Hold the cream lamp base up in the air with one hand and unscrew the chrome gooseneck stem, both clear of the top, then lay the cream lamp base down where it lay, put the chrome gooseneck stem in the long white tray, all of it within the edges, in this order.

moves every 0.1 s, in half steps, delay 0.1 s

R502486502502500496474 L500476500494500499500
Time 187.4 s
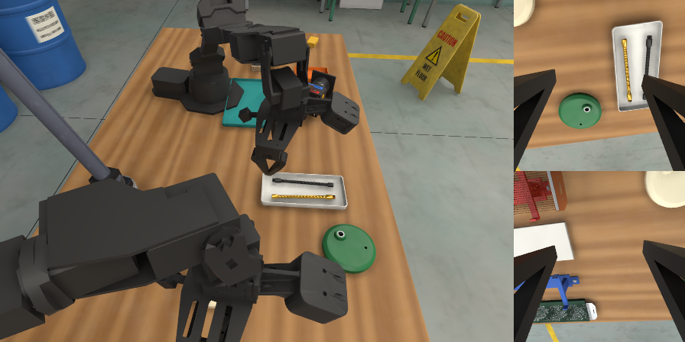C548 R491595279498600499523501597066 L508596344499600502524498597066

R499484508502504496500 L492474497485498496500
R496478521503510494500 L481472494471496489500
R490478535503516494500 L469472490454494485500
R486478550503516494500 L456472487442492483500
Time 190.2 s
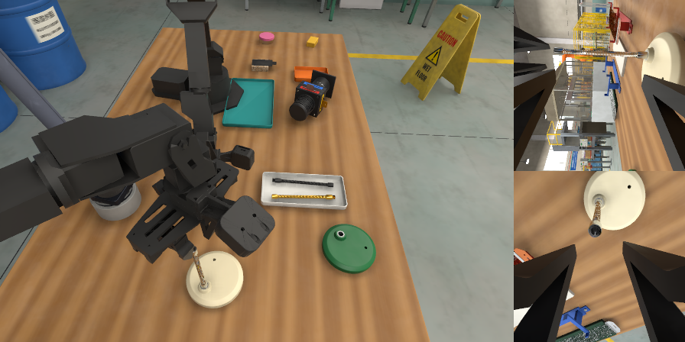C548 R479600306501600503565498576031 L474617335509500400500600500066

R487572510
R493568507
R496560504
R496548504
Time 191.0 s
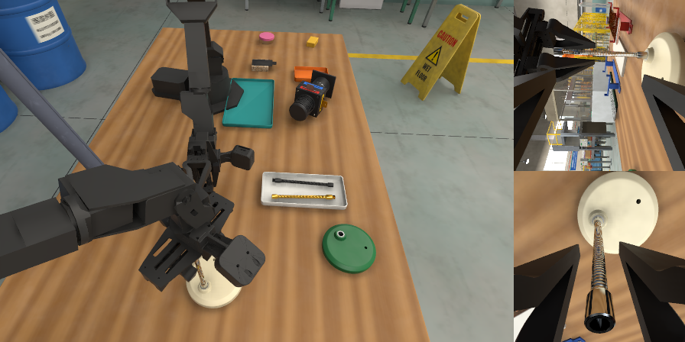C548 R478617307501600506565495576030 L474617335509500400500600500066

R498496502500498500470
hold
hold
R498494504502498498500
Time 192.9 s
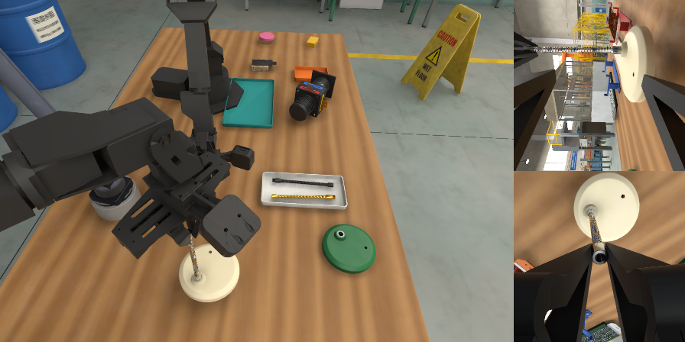C548 R477595307503600508569492572010 L474617335509500400500600500066

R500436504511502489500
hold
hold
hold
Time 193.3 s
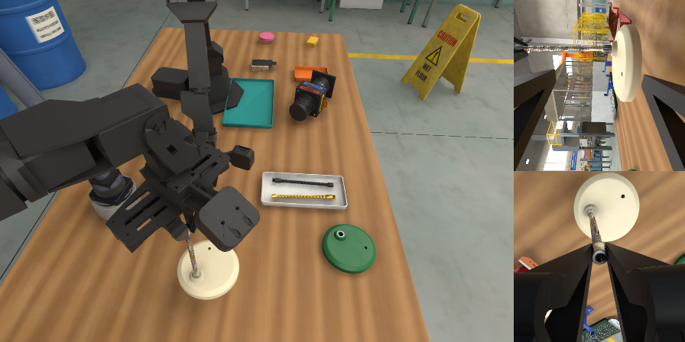C548 R477592307503600508570492571010 L474617335509500400500600500066

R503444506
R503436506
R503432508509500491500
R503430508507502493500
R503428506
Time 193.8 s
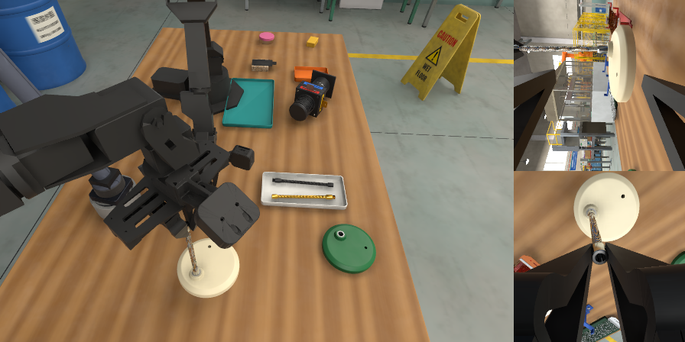C548 R477590307503600508570492571010 L474617335509500400500600500066

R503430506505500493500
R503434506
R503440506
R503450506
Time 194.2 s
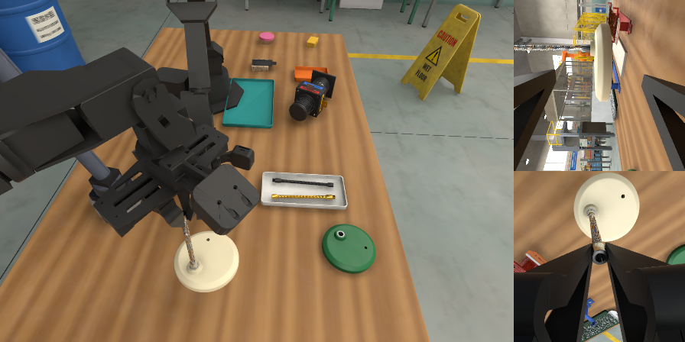C548 R477583307503600508570492571010 L474617335509500400500600500066

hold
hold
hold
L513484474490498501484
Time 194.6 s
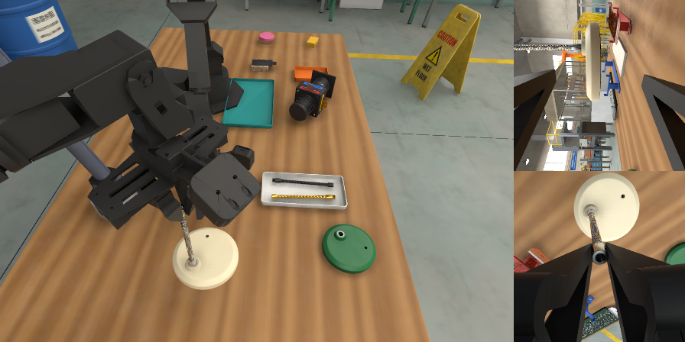C548 R477581307503600508570493571010 L474617335509500400500600500066

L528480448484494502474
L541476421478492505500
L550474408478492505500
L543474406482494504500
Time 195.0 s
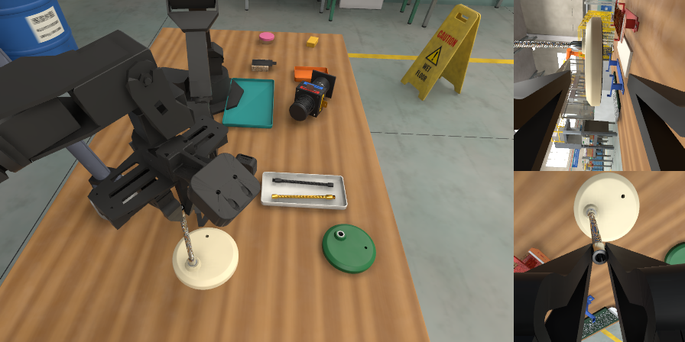C548 R477581307503600508570493571010 L477617328511495401499600495040

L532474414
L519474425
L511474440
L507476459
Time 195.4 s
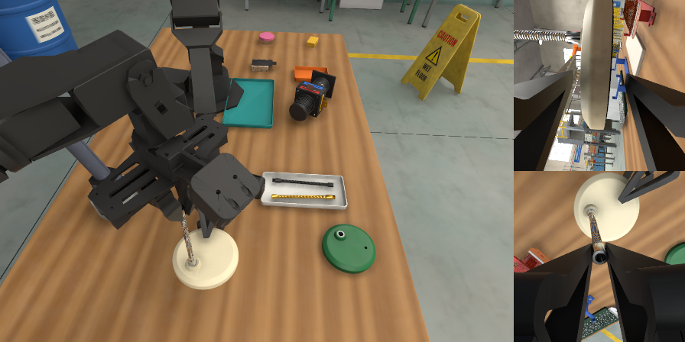C548 R477581307503600508570493571010 L481616316512491401498600491040

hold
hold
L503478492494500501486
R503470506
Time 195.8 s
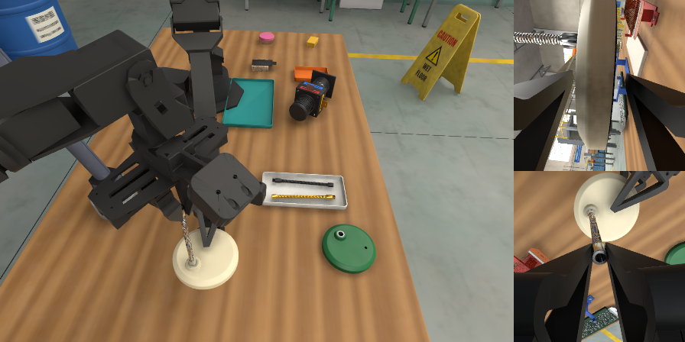C548 R477581307503600508570493571010 L482616313512491401498600491039

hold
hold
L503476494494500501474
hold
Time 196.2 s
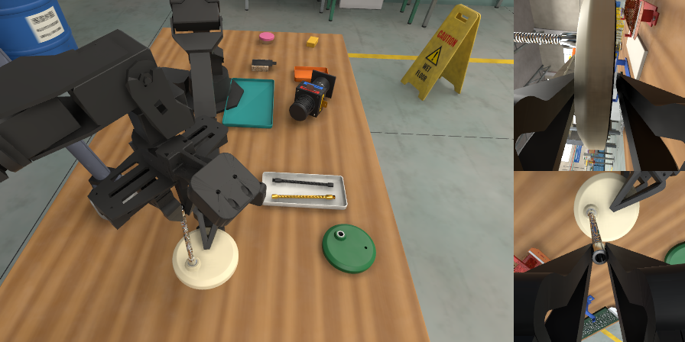C548 R477581307502600508570493571010 L482616313512491401498600491022

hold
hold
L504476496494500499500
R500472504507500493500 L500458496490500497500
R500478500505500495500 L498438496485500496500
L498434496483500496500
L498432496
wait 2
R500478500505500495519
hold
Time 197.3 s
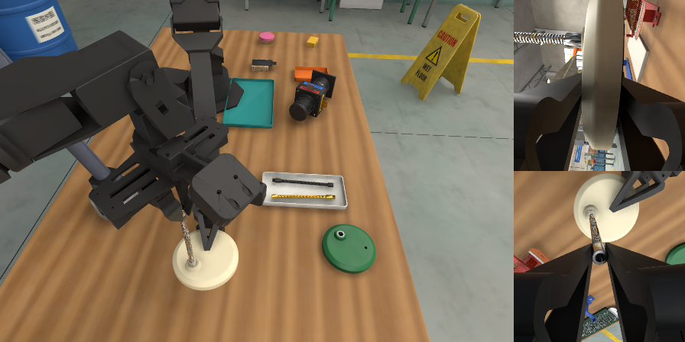C548 R477581307502600508570493571010 L482616312512491401498600490017

hold
hold
hold
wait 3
R502480500504522498500
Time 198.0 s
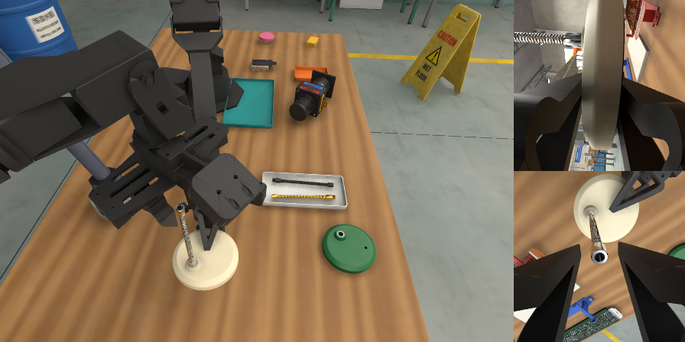C548 R477581307502600508570493571029 L482616312512491401498600490017

R504482500502558504500
R504484500501594510500
R504486502499612512500
R504486502497618512500
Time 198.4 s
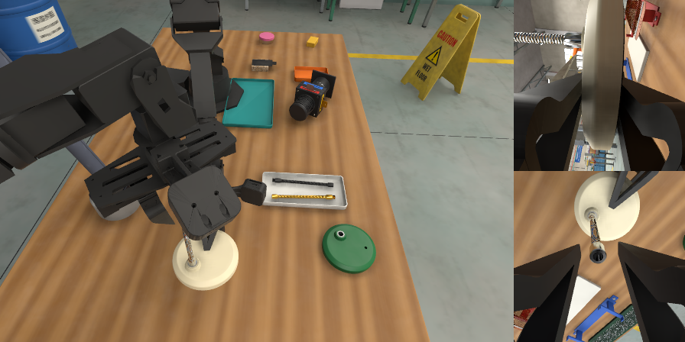C548 R477581307500600506590497544029 L482616312512491401498600490017

R502484502497620510500
R502484500497620508500
R502484500497620506500
R504484500498598504500
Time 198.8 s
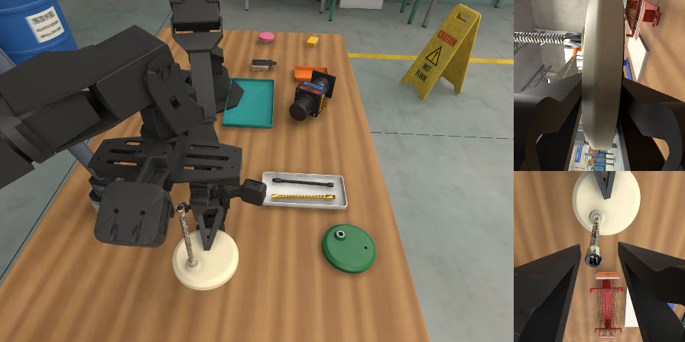C548 R476581307496600503597504477029 L482616312512491401498600490017

R504484502500562502500
hold
hold
R504484500504504498471
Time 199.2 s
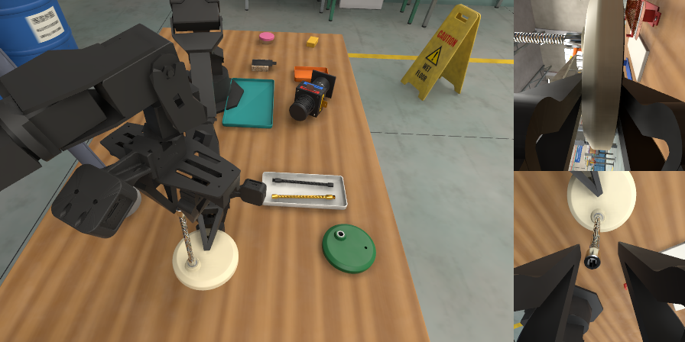C548 R476581307495600503584506446029 L482616312512491401498600490017

hold
hold
hold
hold
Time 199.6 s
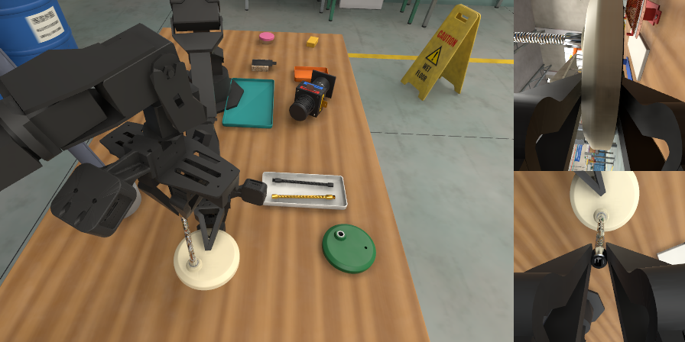C548 R476581307494600503584507446010 L482616313513491401498600490017

hold
R508484497504494496500
R506484497505454493500
R506484497507404491500
R504482498509368491500
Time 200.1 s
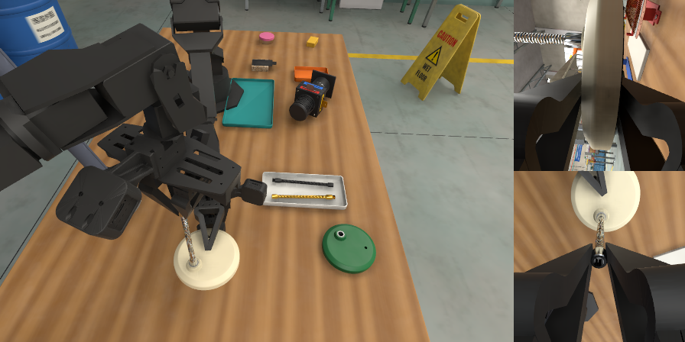C548 R476581307494600503590507457009 L482616313513491401498600490017

R504482498511352491500
R502482498511348491500
R502482500511346491500
R502482500511346491500
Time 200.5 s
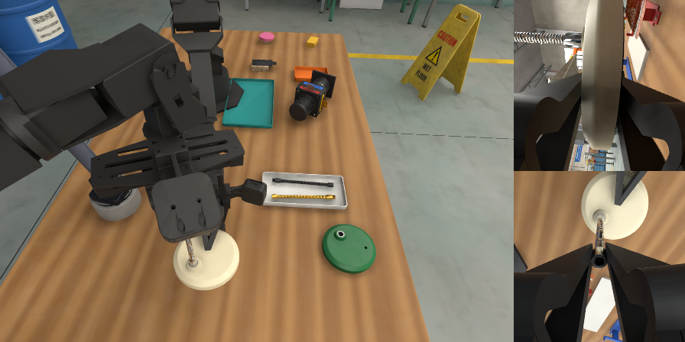C548 R476581307494600503592504539009 L482616312513491401498600490017

R502482498511346491500
R502482498511346491500
R502482498511346491500
R502482498511346491500
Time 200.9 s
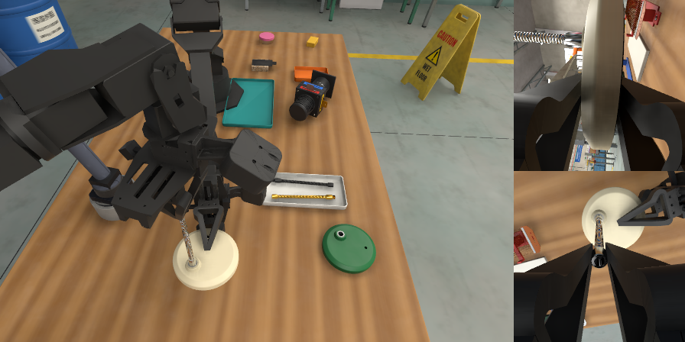C548 R476581307494600503527499596009 L482616312513491401498600490017

R502482498511346491500
R502482498511346489500
R502482498511346489500
R504482498511346489500
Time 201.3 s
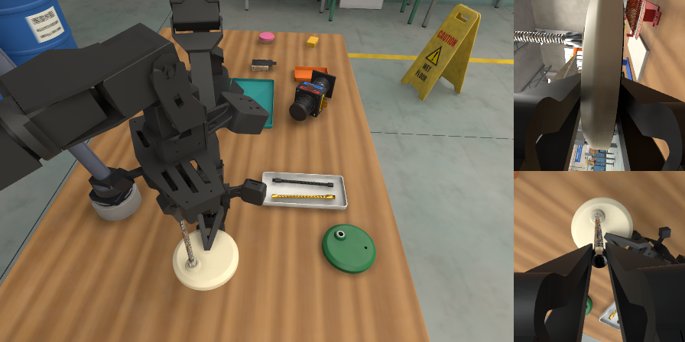C548 R476581308494600503442494581009 L482616312513491401498600490017

R504482496511346489500
R504482496511346489500
R504482496511346489500
R504482496509346489500
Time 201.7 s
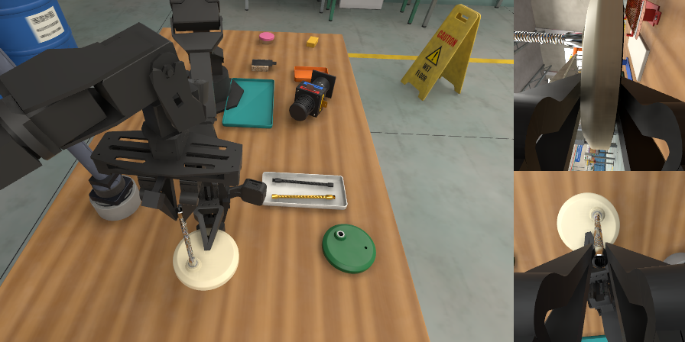C548 R476581308494600503400494504009 L482616313513491401498600490017

R504482496509348489500
R504482496509348489500
R505482495511346489500
R505482495511346489500
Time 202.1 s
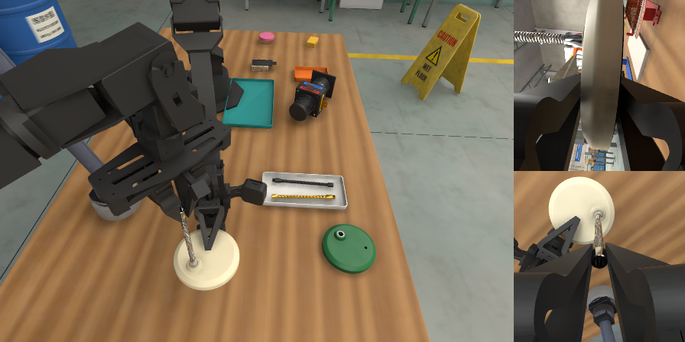C548 R476581308494600503434498425009 L482616313513491401498600490017

R506482497511346491500
R506482497511348491500
R504482498511354491519
R504482500509396491500
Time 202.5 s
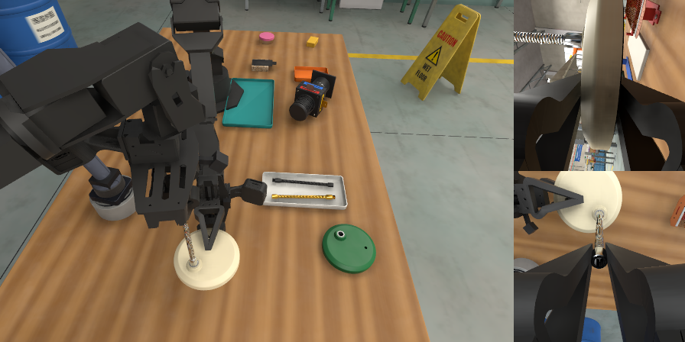C548 R476581307494600502517503402009 L482616313513491401498600491017

R504482500507444493500
hold
hold
hold
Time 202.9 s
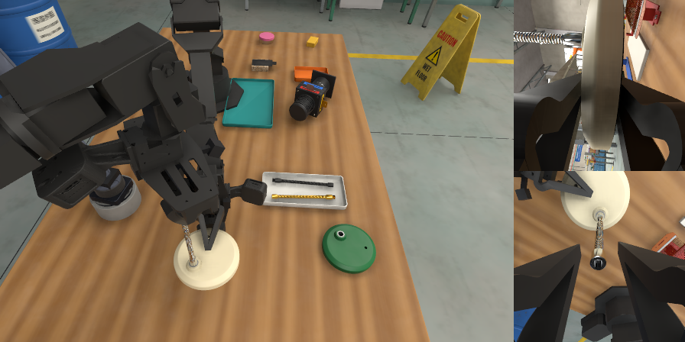C548 R476581307494600502550505413028 L482616313513491401498600491017

R500482498502548498500
R498482498500598498500
R496480498498640500500
R492480497498652500500
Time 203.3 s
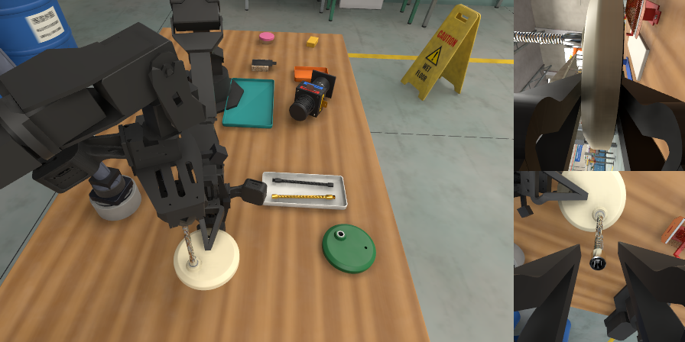C548 R476581307494600502520503402028 L482616313513491401498600491017

R490480497496654500500
R488480497496654500500
R488480497496654500500
R488480497498654502500
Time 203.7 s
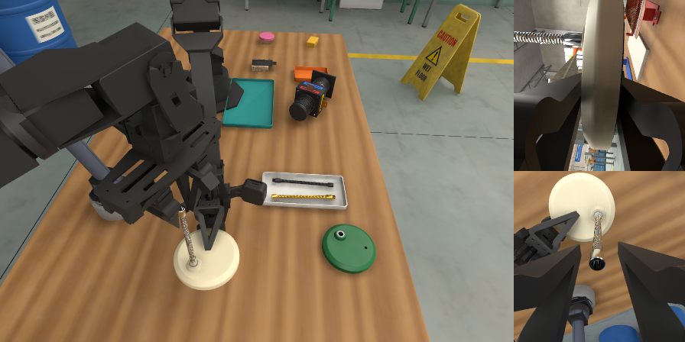C548 R476581307495600502436498423028 L482616313513491401498600491017

R492480497498654502500
R492480497498654502500
R494480497498654502500
R494480497498654502500
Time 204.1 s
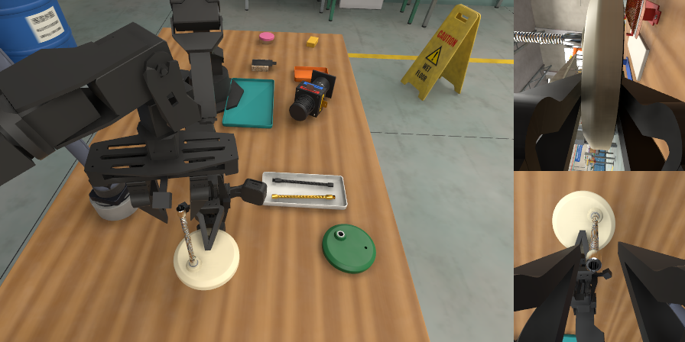C548 R475581307494600503400494502028 L482616313513491401498600491017

R496480496496654502500
R498480496496654502500
R498480496496654502500
R500482498496656500500
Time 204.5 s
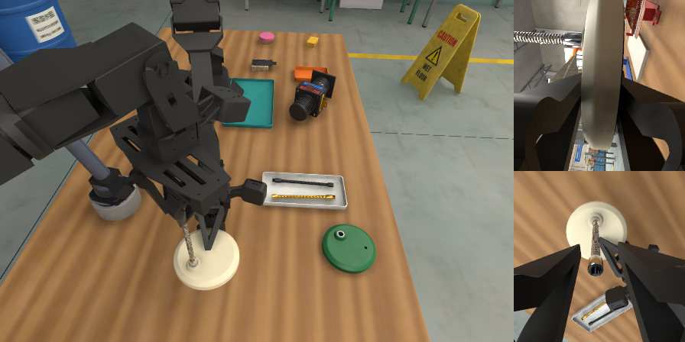C548 R475581307494600503439494579028 L482616313513491401498600491017

R502482498496656500500
R504482498496656500500
R504482498496656500500
R502482498496656500500
